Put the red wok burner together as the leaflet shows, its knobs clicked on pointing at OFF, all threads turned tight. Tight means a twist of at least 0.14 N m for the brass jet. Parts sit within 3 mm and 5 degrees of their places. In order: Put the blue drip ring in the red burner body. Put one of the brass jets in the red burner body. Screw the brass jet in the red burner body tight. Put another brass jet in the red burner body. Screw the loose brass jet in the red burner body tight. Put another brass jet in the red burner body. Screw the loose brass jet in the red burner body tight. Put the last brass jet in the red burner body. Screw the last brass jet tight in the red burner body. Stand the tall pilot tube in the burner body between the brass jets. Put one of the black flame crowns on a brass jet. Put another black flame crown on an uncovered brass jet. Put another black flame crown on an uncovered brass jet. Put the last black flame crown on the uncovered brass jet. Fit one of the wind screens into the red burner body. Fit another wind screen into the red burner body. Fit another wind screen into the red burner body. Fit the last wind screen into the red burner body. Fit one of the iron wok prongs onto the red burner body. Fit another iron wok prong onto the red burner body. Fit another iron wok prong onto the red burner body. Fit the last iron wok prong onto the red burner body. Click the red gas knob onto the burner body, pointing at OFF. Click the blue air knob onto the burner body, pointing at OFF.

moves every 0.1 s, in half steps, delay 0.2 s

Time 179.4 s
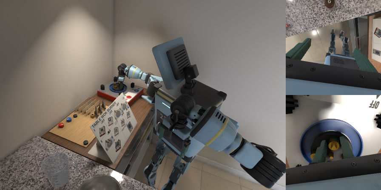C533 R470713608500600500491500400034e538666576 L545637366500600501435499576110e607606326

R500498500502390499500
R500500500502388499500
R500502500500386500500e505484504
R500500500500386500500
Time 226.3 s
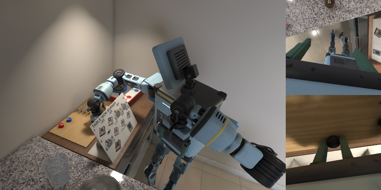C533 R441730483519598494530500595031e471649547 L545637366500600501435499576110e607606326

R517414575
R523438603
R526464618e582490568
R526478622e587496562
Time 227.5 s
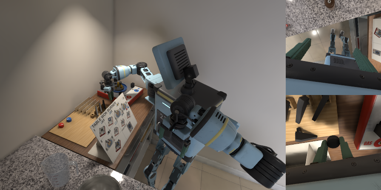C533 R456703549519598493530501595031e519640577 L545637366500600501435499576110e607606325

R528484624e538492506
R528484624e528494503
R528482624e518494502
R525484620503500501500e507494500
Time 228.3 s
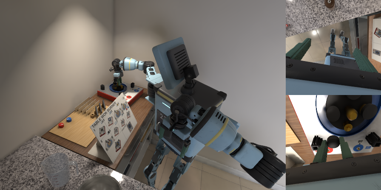C533 R469697602519598493531501595031e529639578 L545637366500600501435499576110e607606326

R499506510
hold
hold
R501508497
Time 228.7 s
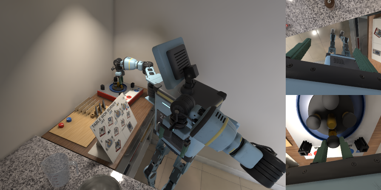C533 R470700609519598493530500595031e527639578 L545637366500600501435499576110e607606326

R501518497
R501520497
R499518498
R500518500502500499500
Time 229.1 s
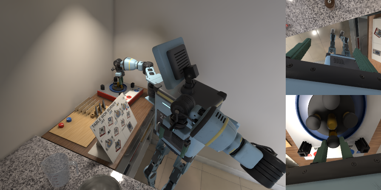C533 R470702608519598493530500595031e527640578 L545637366500600501435499576110e607606326

R500518500
R500516500
R500512500
hold
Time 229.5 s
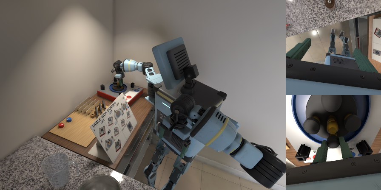C533 R470706608520598494530500595031e527641578 L545637366500600501435499576110e607606326

hold
hold
R500500500
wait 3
R500500500500500500514
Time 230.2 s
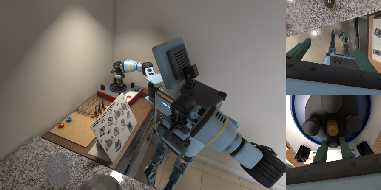C533 R470707608520598494530500595031e527641578 L545637366500600501435499576110e607606326

hold
hold
hold
R500488500
R500458500
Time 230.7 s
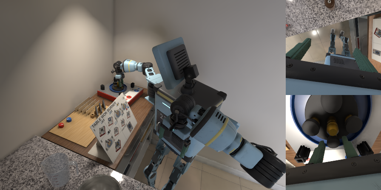C533 R470707608520598494530500595045e527641578 L545637366500600501435499576110e607606326

R492438491500508500500
R466440470499528503500
R437460449502548506500e475496495
R413494431504562507500e459510493
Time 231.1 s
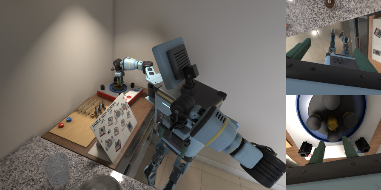C533 R468697607519598493535500594045e526637578 L545637366500600501435499576110e607606326

R400522420504568507500e446514491
R395532416504570507500e441514487
R397532418506570506500e437512482
R397530418508572504500e429510477
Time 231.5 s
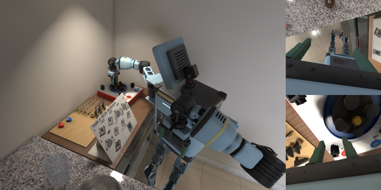C533 R449697591510599489574500567045e515639576 L545637366500600501435499576110e607606326

R398530419509572503500e425510471
R399530421509570503500e422508463
R400532420508570502500e413508453
R403530423508568502500e410516445
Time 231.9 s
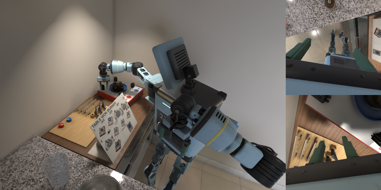C533 R426704574502600493598499520045e498641569 L545637366500600501435499576110e607606326

R413532431507562500500
R436542447506548501500
R462542468504530499500
R482522488503514501500
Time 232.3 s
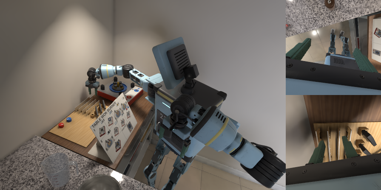C533 R405711558500600498596500472045e480645556 L545637366500600501435499576110e607606326

hold
hold
hold
hold
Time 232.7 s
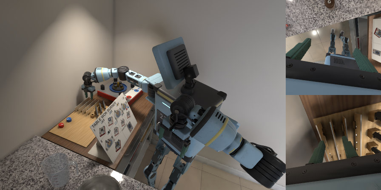C533 R402715555500600500593500463045e477645554 L545637366500600501435499576110e607606326

R500500500500500500471
hold
hold
hold
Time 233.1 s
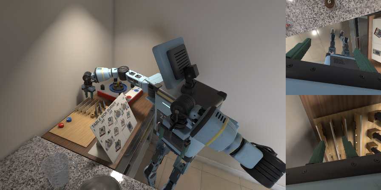C533 R402715555500600500593500463031e477645554 L545637366500600501435499576110e607606326

hold
R502514499
R502530499499502498500
R502538499
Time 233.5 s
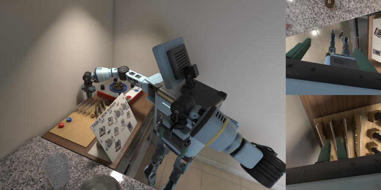C533 R402716555500600500593500463016e477645554 L545637366500600501435499576110e607606326

R500538500
R502534499
R500526500
R501516502
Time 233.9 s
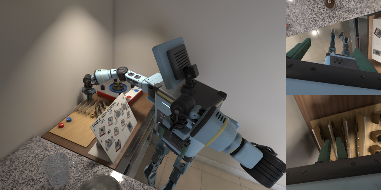C533 R402724555501600500593499462016e475647552 L545637366500600501435499576110e607606326

R500506500
hold
hold
R500500500500500500484
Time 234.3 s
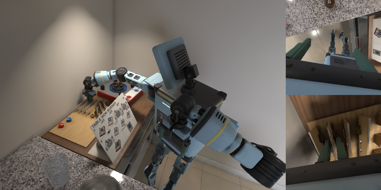C533 R402726555500600500593500462016e475648551 L545637366500600501435499576110e607606326

hold
hold
hold
R500498500
R500480500
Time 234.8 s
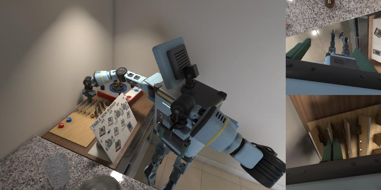C533 R402726555500600500593500462003e475648551 L545637366500600501435499576110e607606326

R500456500
R500446500
R501448502500498500500
R512440514500476500500
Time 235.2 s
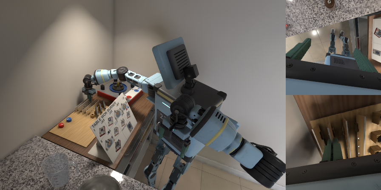C533 R402719555500600500593500462003e477646553 L545637366500600501435499576110e607606326

R528426534500448500500
R547432560498426501500
R563448580497414499500
R573460591499410498500e568492548
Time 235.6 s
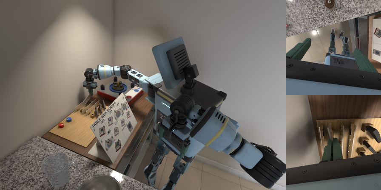C533 R408705562500600500600500497003e485643561 L545637366500600501435499576110e607606326

R573464591500408500500e568496544
R572466589500410500500e568496536
R571466587500412500500e561492529
R562484574502426499500e549496523
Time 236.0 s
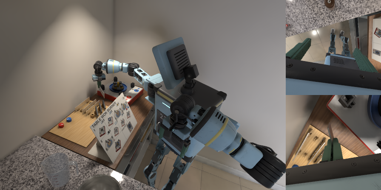C533 R424696582500600499579500561003e500641570 L545637366500600501435499576110e607606326

R547504560500446500500
R525510534500468500500
R508506512
hold
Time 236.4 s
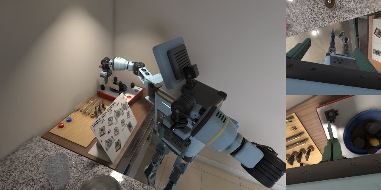C533 R435695595500600500548500588003e508641574 L545637366500600501435499576110e607606326

hold
R501510502
R501520502499502498500
R500522500
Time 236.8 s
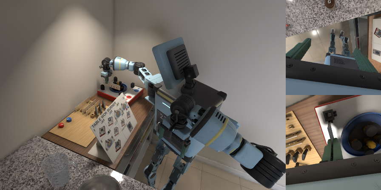C533 R435696595500600500547500588003e508641574 L545637366500600501435499576110e607606326

R499518498
R499514498
R500514500
hold
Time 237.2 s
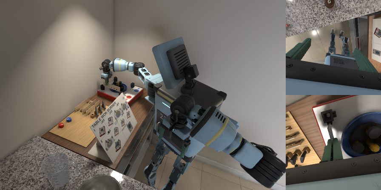C533 R435701595501600500547500588003e508642574 L545637366500600501435499576110e607606326

R500502500
hold
hold
R502516499
R500532500
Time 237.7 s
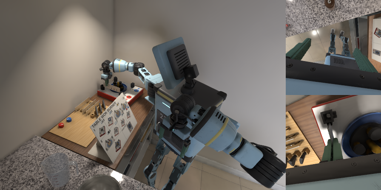C533 R435702595501600500547500588003e508642574 L545637366500600501435499576110e607606326

R498538501
R500536500e499514498
R502528499
R500518500
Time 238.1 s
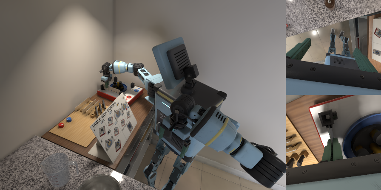C533 R435710595501600499547500588003e507644573 L545637366500600501435499576110e607606326

hold
hold
hold
R500502500500500500518
hold
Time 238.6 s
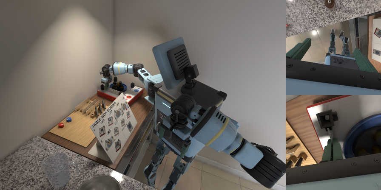C533 R435712595501600500547500588003e507644573 L545637366500600501435499576110e607606326

hold
hold
R500486500
R500462500
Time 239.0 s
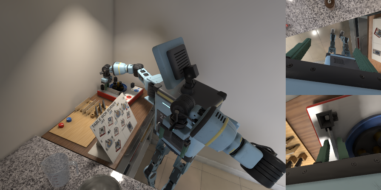C533 R435712595501600500547500588021e507644573 L545637366500600501435499576110e607606326

R503450501
R502450499
R490460485499512498500
R470470460498536501500e481500493
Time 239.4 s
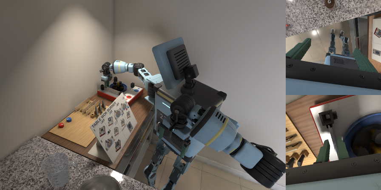C533 R435704595501600500548500588021e508642574 L545637366500600501435499576110e607606326

R453486437497558502500e471506488
R447504427495570503500e464506486
R443518425498576504500e462504482
R438524426498578504500e456504477
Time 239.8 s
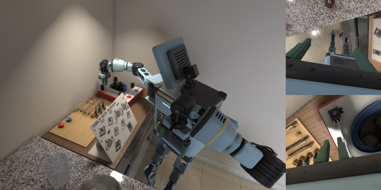C533 R428699585499600498572502569021e503642572 L545637366500600501435499576110e607606326

R435526433498578504500e449504471
R432528438499580506500e444508467
R428530443500580507500
R426534446501578504500
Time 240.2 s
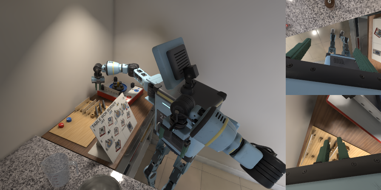C533 R414704570495600498598505517021e491643565 L545637366500600501435499576110e607606326

R434540455499562503500
R443542466501536504500
R463534481501516502500
R486514493
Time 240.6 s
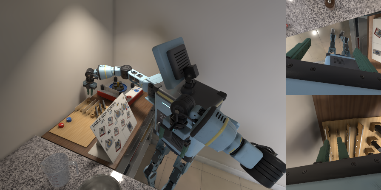C533 R399712559492600502594508467021e477645554 L545637366500600501435499576110e607606326

hold
R501498502501500502500
hold
hold
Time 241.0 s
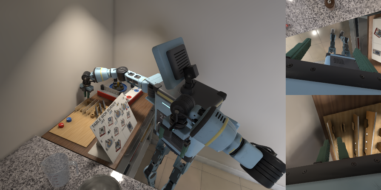C533 R396715558492600503593508463021e475646552 L545637366500600501435499576110e607606326

R500504500
R498508501
R498510501499500498500
R498510501
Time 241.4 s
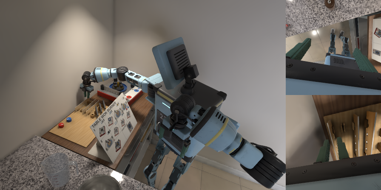C533 R396716558492600503593509463021e475646552 L545637366500600501435499576110e607606326

R497512502
R496512501500502500500
R497510499
R498510501
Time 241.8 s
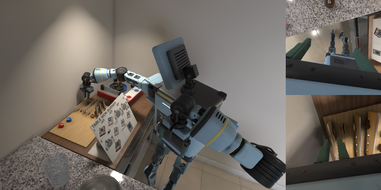C533 R395718558492600503592508463021e474647550 L545637366500600501435499576110e607606326

R499512503
R498512501499500498500
R499510498
R499510498
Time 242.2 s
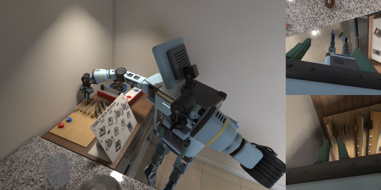C533 R395720558493600503592508462021e472648548 L545637366500600501435499576110e607606326

R500512500
R499512503
R499512503
R500512500
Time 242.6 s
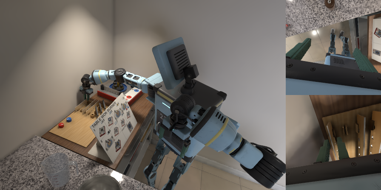C533 R394723558493600502592507462021e472649547 L545637366500600501435499576110e607606326

R499512498
R499510498
R500510500
R499508503
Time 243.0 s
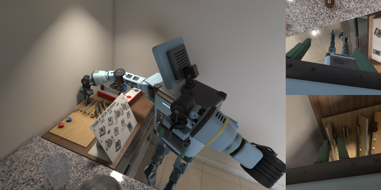C533 R394725558493600502592507462021e471650546 L545637366500600501435499576110e607606326

hold
R500500500
hold
R500500500500500500480
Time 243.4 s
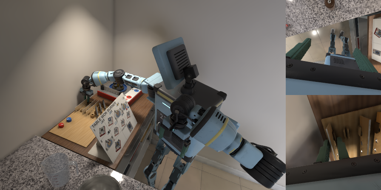C533 R394727558493600502592507462021e471650546 L545637366500600501435499576110e607606326

hold
hold
hold
hold
hold
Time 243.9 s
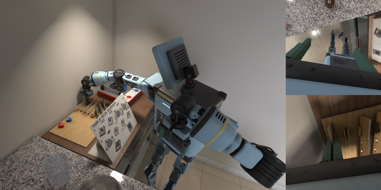C533 R394727558493600502592507462003e471650546 L545637366500600501435499576110e607606326

R502478499
R503456498
R504444499
R506440498
R523432499
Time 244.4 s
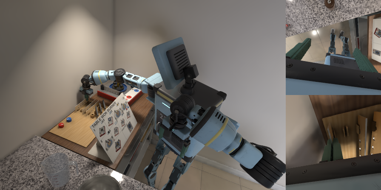C533 R395721558493600502592507462003e473647549 L545637366500600501435499576110e607606326

R540426502500496500500
R555432514499478498500
R562442524498456497500
R558452529499438496500e554500541
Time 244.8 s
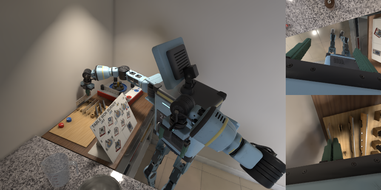C533 R401706559493600503594508466003e483644559 L545637366500600501435499576110e607606326

R554458531499426496500e551504533
R552464538499424496500e548502528
R551468548502424496500e541500525
R548470554501424497500
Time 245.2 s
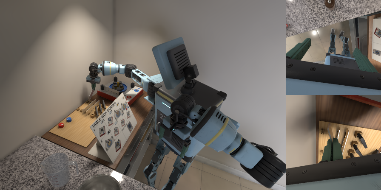C533 R414696565495600499599505514003e494644567 L545638366500600501435499576110e606606325

R546480561502422496500
R539486565502422496500
R533488564502424496500
R531492564503432498500e514500507
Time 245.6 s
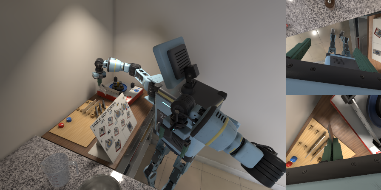C533 R424690578498600498575502566003e501642571 L545637366500600501435499576110e607606326

R526496560503444498500e512504504
R515498536502468499500
R505498511
R500498500500498500500
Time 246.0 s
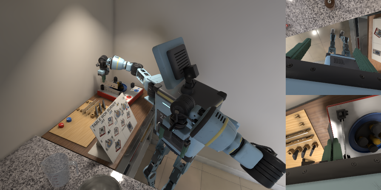C533 R430688591501600500538500593003e504642572 L545637366500600501435499576110e607606326

hold
hold
B499499500
B493496496
